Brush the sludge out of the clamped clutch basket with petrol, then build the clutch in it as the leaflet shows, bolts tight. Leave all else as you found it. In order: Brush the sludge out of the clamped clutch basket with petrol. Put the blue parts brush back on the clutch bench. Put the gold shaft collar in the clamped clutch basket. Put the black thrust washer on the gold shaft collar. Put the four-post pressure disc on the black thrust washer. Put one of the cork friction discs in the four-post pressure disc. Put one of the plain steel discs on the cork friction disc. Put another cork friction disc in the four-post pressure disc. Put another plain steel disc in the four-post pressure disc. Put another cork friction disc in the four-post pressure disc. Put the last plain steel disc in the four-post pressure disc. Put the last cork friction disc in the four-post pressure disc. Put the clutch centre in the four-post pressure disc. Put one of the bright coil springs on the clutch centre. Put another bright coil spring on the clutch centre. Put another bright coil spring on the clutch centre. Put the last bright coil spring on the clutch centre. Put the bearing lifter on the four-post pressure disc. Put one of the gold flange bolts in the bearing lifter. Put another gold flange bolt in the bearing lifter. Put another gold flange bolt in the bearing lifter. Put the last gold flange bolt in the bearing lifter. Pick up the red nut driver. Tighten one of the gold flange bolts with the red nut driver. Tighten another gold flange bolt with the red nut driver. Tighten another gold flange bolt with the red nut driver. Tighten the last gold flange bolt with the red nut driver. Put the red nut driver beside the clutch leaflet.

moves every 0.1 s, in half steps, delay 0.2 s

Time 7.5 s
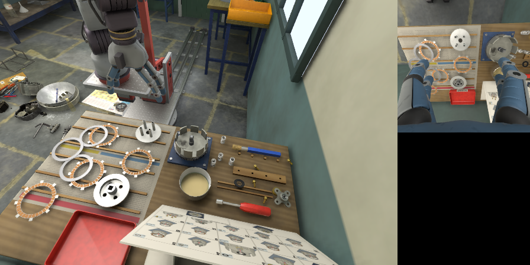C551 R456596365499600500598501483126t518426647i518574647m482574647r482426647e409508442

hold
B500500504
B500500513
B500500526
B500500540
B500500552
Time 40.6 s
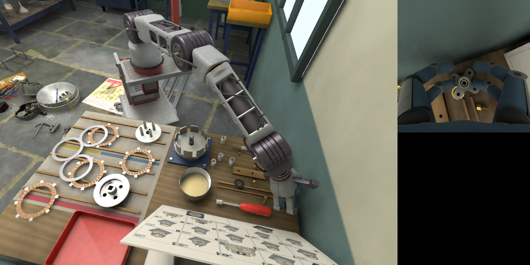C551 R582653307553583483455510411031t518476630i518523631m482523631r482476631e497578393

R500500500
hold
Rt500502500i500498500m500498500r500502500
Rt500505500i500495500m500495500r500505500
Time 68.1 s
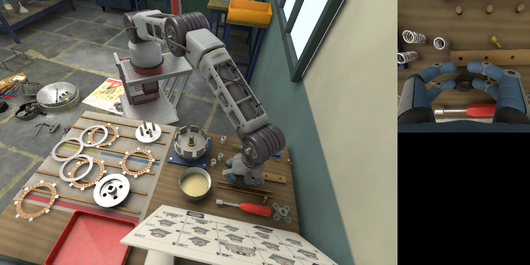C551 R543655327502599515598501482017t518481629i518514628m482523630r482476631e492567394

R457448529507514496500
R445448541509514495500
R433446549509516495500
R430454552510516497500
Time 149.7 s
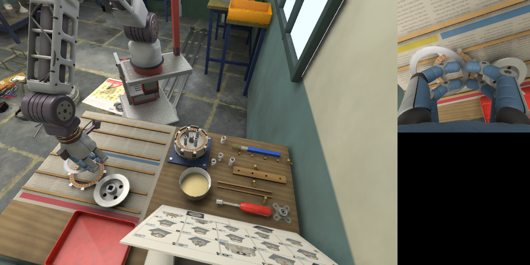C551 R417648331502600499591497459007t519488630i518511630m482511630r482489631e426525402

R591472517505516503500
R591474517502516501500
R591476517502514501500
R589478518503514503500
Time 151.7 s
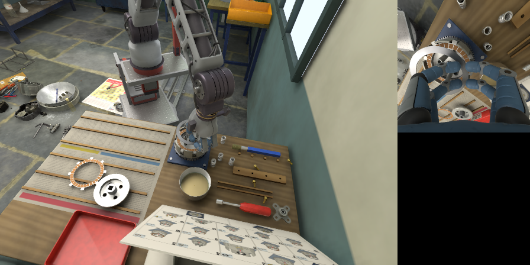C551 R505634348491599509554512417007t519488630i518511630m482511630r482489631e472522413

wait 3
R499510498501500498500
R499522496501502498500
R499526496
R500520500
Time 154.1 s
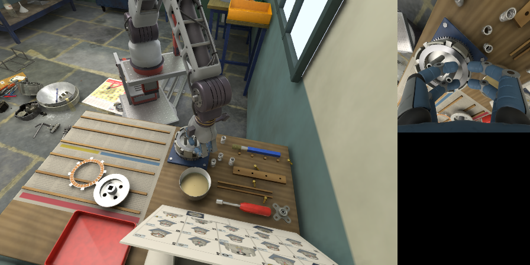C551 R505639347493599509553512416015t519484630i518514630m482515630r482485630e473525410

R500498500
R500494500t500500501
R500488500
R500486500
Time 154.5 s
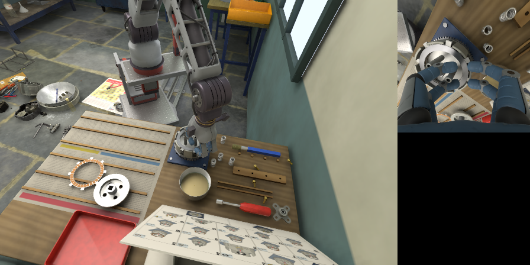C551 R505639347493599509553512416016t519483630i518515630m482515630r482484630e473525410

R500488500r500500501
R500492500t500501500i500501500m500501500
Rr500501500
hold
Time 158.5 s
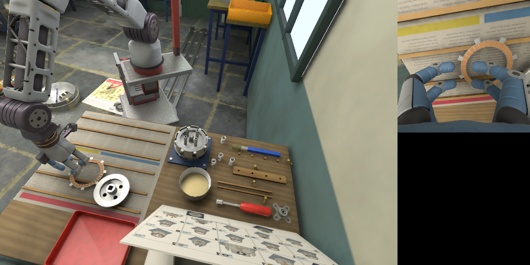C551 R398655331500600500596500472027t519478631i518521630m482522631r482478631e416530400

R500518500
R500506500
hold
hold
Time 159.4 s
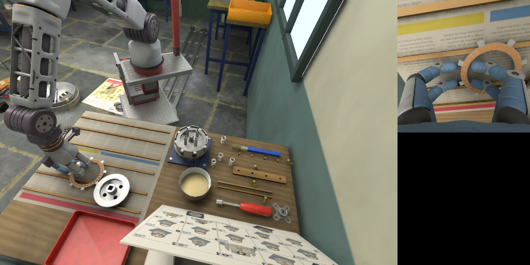C551 R398659331500600500596500473020t519483631i518519630m482519631r482481631e416533398

Rt500497500i500500501m500495500r500505500
Rt500499499i500497498m500497498r500503498
Rt500501498i500495497m500496497r500505496
Rr500505496
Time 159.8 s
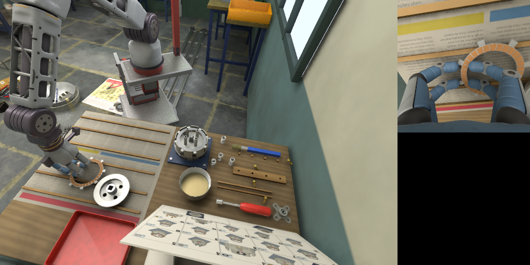C551 R398659331500600499596500473017t519484631i518516631m482515631r482484632e416533398

Rm500495497r500506497
R500498500t500502499i500495498
R500488500t500503498i500494497m500494497r500507496
R500478500t500504498m500493497r500508496
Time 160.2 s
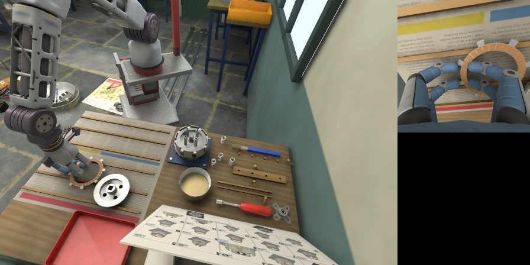C551 R398659331500600500596500473015t519484630i518515630m482515630r482484631e416533398

R500474500i500493496r500509495
R500478500t500505497i500492496m500492496r500510495
R500486500m500491496r500511494
hold
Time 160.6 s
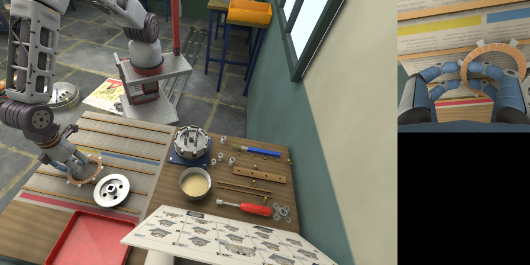C551 R398655331500600500596500473015t519484630i518515630m482515630r482484631e416531399

hold
hold
R516486504502492499500
R536470508504482499500
R558462512503476497500
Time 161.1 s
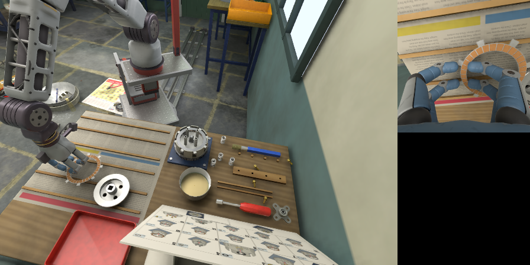C551 R398654331500600500596500473015t519484630i518515630m482515630r482484631e416530400

R573466514503476497500
R582468518501476498500
R584472517501478498500
R585474519503478497500
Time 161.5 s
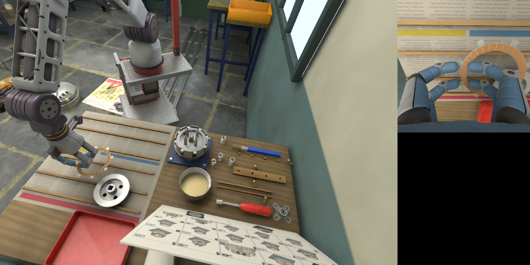C551 R410647334501600502599499488015t519484630i518515630m482515630r482484631e422524404

R587476518503480497500
R587476518503480497500
R587478518503480497500
R587480518501480498500
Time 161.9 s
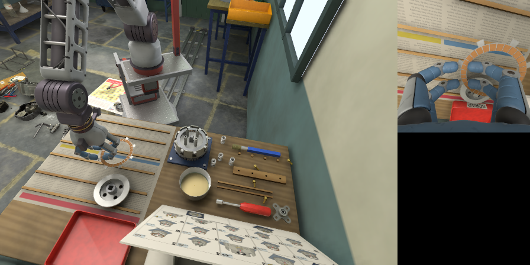C551 R428641338502600504600498504015t519484630i518515630m482515630r482484631e432519408

R587482518501480498500
R587484518503480497500
R587482518503480495500
R587484518503480495500
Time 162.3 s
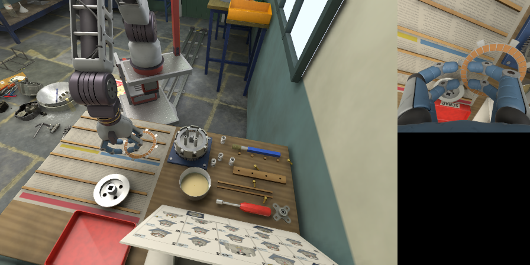C551 R447637342503600505598496520015t519484630i518515630m482515630r482484631e441516412

R587486518503480495500
R589488518501480496500
R587490518501478496500
R587496518503474495500
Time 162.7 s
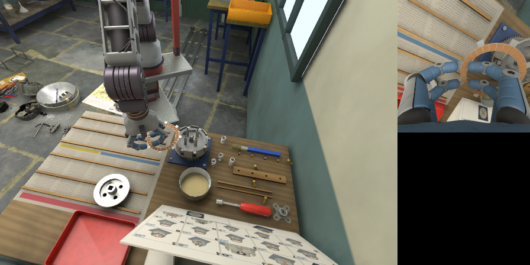C551 R464634345504600508594493532015t519484630i518515630m482515630r482484631e449514414

R582504518503474495500
R558516512501478496500
R529524506501484496500
R511518503501492498500
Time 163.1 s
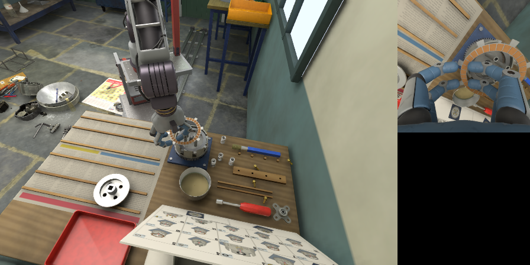C551 R485633350506599510586490551015t519484630i518515630m482515630r482484631e458515416

R504508501
hold
hold
hold
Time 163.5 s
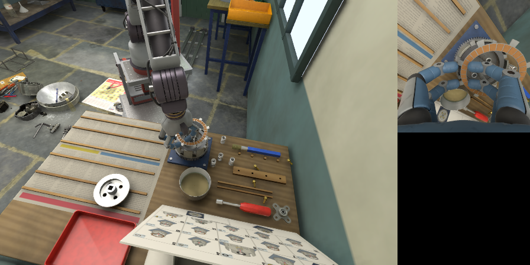C551 R489636351507599511581488557015t519484630i518515630m482515630r482484631e460517414

Rm500492497
hold
hold
R499514498
R499526496
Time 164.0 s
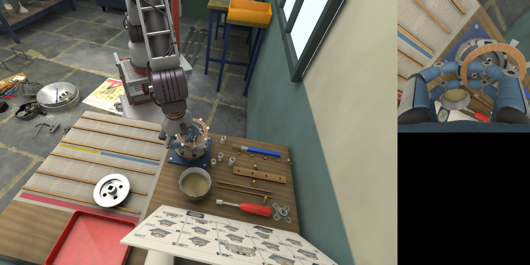C551 R489636351507599511582488557015t519484630i518515630m482515630r482484631e460517414

R499520496
hold
hold
Ri500494497m500494498r500508496
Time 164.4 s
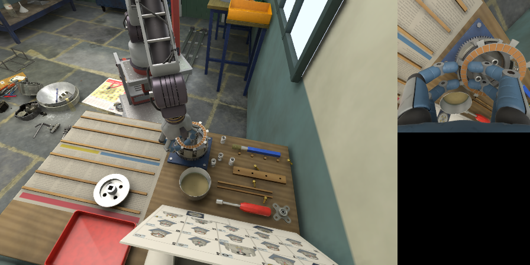C551 R489640350507599511582488557015t519484630i518515630m482515630r482484631e460519412

R500500500t500501499i500498499m500498499r500503499
Rt500499500i500501500m500501500r500499500
hold
Rt500499500m500501500r500499500
Rt500498500i500502500m500502500r500498500
Rt500497500i500503500m500503500r500497500
Rt500498500i500504500m500503500
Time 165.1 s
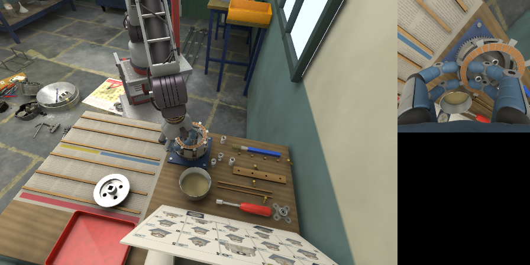C551 R489640350507599511582488557016t519483630i518515630m482516630r482483631e460519412

Rm500503500
Ri500503500
Rm500502500
hold
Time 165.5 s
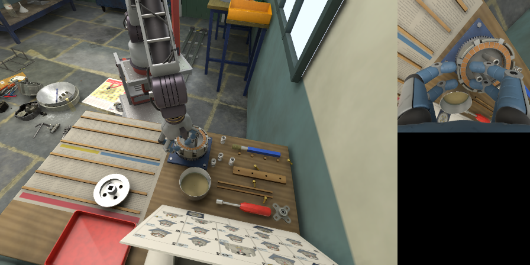C551 R489640350507599511582488557021t519481630i518517629m482518630r482481631e460519412

hold
R500498500i500501501
R500494500
R500488500
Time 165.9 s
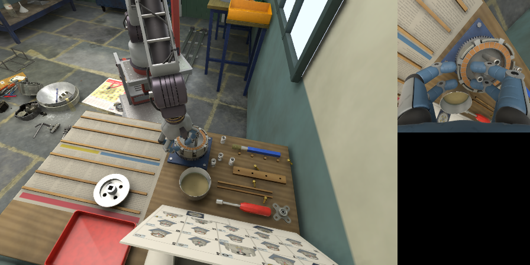C551 R489640350507599511582488557022t519480630i518519629m482519630r482480631e460519412

R500486500
R500488500
R500492500
R500496500t500500501
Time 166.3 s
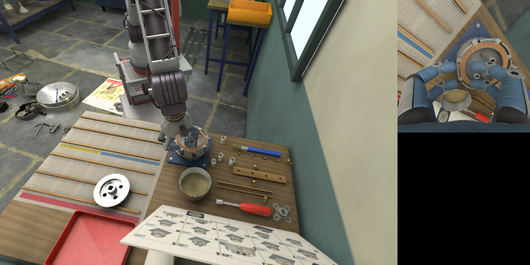C551 R489637350507599511582488557023t519480630i518519630m482520630r482480631e460518413

hold
hold
R484488488500512500500t500496500i500504501m500503501r500496500
R465476475499524502500t500493500i500508501m500507501r500493500
R441476457497530505500t500490500i500511500m500510500r500490500
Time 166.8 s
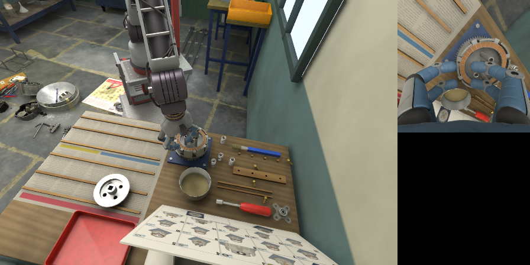C551 R489636350507599511582488557023t519480631i518519630m482520630r482480631e460517413

R425486443498534507500t500489502i500512502m500512502r500489502
R414496436498534507500t500489507i500512507m500512507r500488507
R414502436497532505500t500490510i500511511m500512511r500488511
R414506436495530506500t500490513i500511513m500512513r500488513
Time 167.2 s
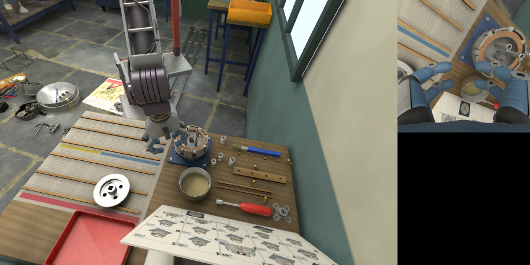C551 R479632343506599509591491541039t519472631i518527631m482527631r482473631e454518411

R412510436495530506500t500490509i500511509m500511509r500489509
R415512437497532505500t500490505i500511505m500510505r500489505
R415518437497532503500t500489502i500511502m500510502r500490502
R419524438495532504500t499489501i500511501m500511501r500489501
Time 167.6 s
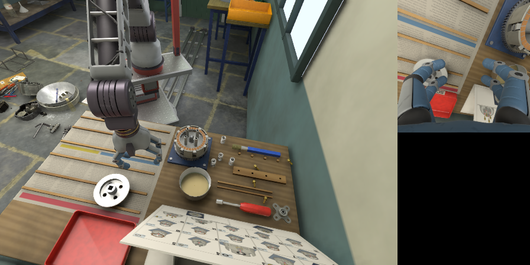C551 R458633327504600505599496516071t519457645i518544645m482545645r482455645e446523404

R425528443495532506500t499487500i500511500m500512500r500489500
R446532459495528504500t500488500i500511500m500512500r500488500
R469532478497522503500t500490500i500509500m500509500r500491500
R486520489499512502500t500494500
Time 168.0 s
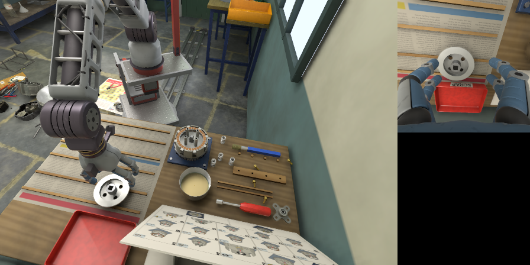C551 R441638314502600502600499491098t518443647i518557647m482557647r482443647e438532396

R494510495498506501500t500498500
hold
hold
hold
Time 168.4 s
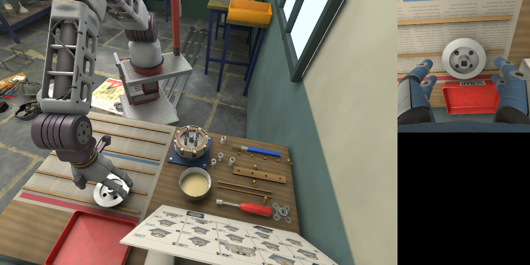C551 R436643311500600501598500481117t518433647i518566647m482566647r482434647e436535393

hold
hold
R504514505
R505528509501500502500
R504534507
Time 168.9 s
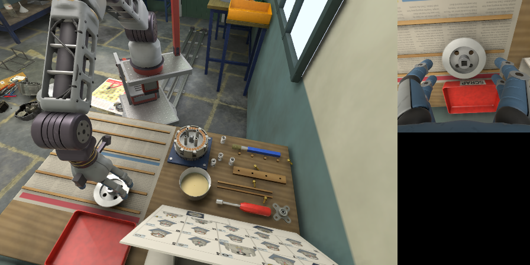C551 R436643311501600500598499480117t518433647i518566647m482567647r482434647e436535393

R501532502
R500532500
R500530500
R500516500
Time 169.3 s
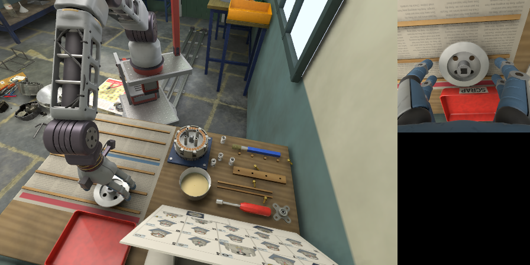C551 R437649312500600500598500480117t518433647i518566647m482567647r482434647e437537392

R500506500
hold
hold
Rt500502500i500499500m500499500
Rt500505500i500496500m500496500r500504500
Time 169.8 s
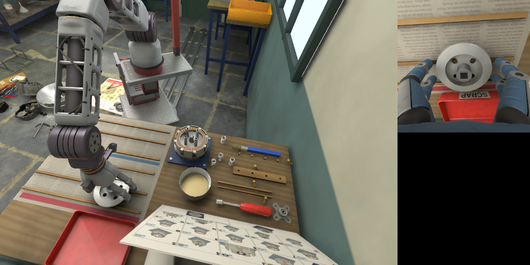C551 R437653312500600500598500480117t518434647i518566647m482567647r482434647e437539390

hold
Ri500496500m500496500
Rt500502500i500496500m500496500r500503500
Ri500496500m500496500r500503500
Rt500502500i500496500m500496500r500504500
Rt500502500i500496500m500496500
Rt500503500i500496500m500496500r500504500
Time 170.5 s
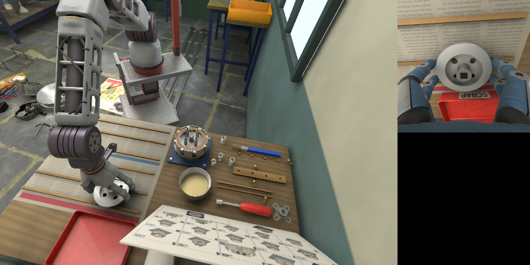C551 R437653312500600500598500480104t518440647i518560647m482560647r482440647e437539390

Rt500499500i500499500m500499500r500501500
Rt500503501i500493501m500494501r500507501
Rt500507501i500487501m500488501r500512501
R500498500t500508500m500487501r500513501
R500490500t500508500
R500480500i500488501
R500474500t500507501
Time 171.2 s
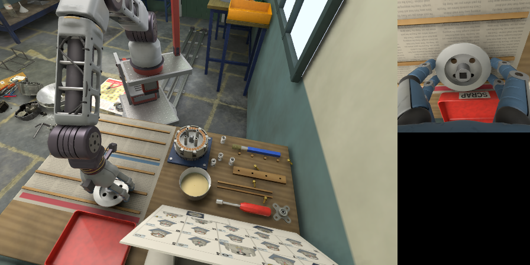C551 R437653312500600500598500480100t519441647i518557647m482557647r482442647e437539390

R500476500
R500484500
hold
hold
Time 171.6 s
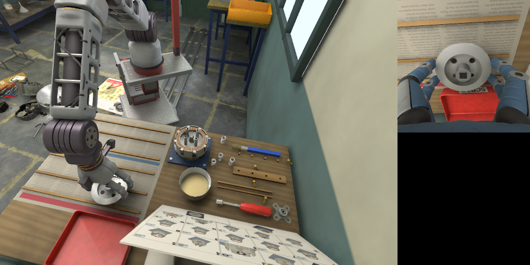C551 R437648312500600500598500480099t519441647i518557647m482557647r482442647e437537392

hold
R513482509500498500500
R527464519
R544452531498498501500
R556452542498498501500
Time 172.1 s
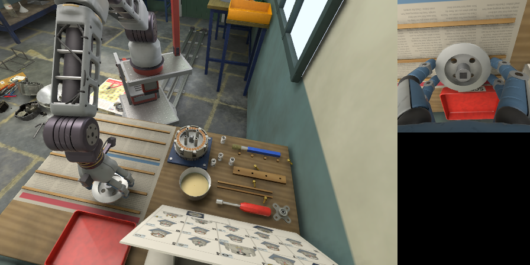C551 R437647313500600500598500480099t519441647i518557647m482557647r482442647e437536393

R564452548
R567456549500498500500
R569460551500496500500
R569462551
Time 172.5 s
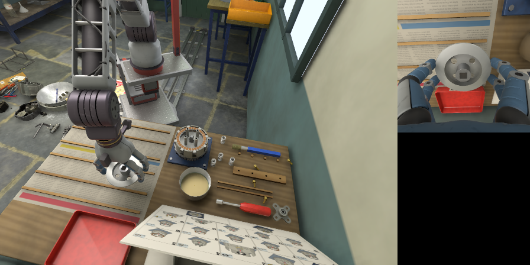C551 R451636322499600499598500482099t519441647i518557647m482557647r482442647e443525402

R569466551500498500500
R572468552
R572468552499496498500
R572470552
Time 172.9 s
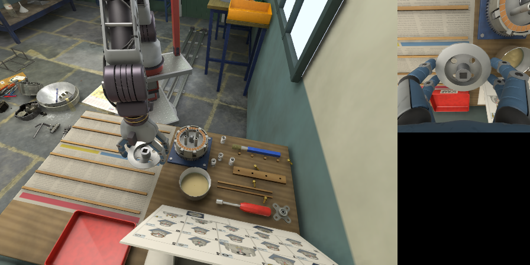C551 R464629332499600498599501484099t519441647i518557647m482557647r482442647e450517411

R572474554500498500500
R574480553500498500500
R575484555
R572492554500498500500
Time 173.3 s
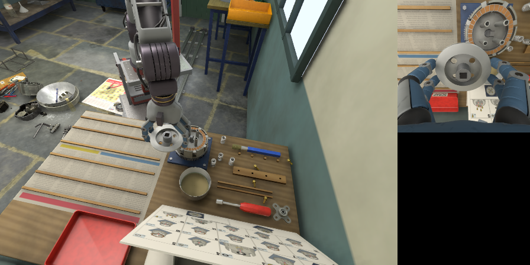C551 R482622345499600497599500486099t519441647i518557647m482557647r482442647e456511421

R562512548500496500500
R551530537
R529534521499498498500
R510530507
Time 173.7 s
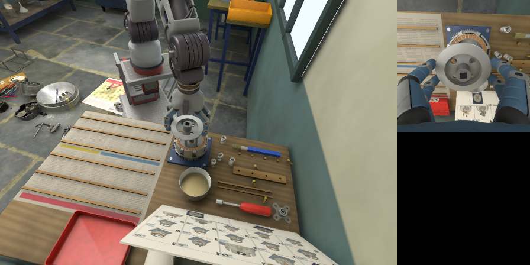C551 R495622355499600497599501488099t519441647i518557647m482557647r482442647e461508428

R500520500
R500510500
hold
hold
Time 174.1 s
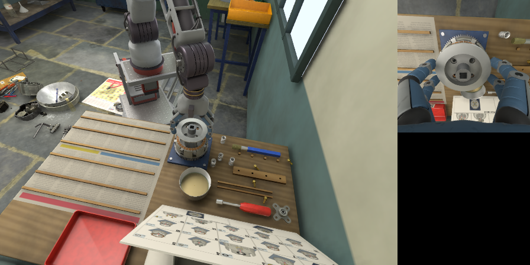C551 R499628357500600496599500489099t519441647i518557647m482557647r482442647e464510426

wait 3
R499502498
R501504496
R501506498
R500504500
R500504500
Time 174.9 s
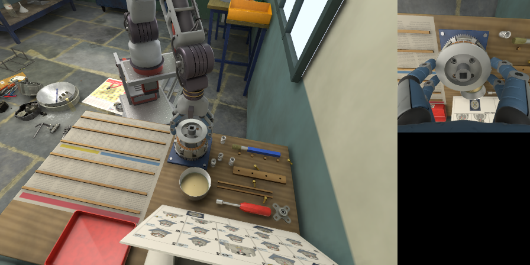C551 R499629357500600496599500489099t519441647i518557647m482557647r482442647e464510426

hold
hold
hold
hold
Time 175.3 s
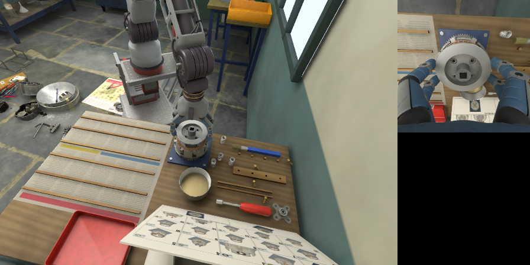C551 R499630357500600496599500489099t519441647i518557647m482557647r482442647e465510425

R500502500501506502500
R500508500501510502500
R500510500500508500500
R500510500
R500506500t499507501i501488501m501488501r501513501
